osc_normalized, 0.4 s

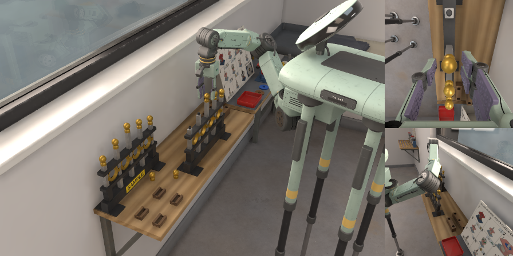R 527 191 295, 0 -1 -100, 97 25 -1, 41. Base. Camera -439 1330 1096, 57 -62 -55, -74 -68 0

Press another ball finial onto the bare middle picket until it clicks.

[-0.044, -0.030, 0.186, 0.000, 0.000, 0.000, 0.32, 0.000, 0.000, 0.000]
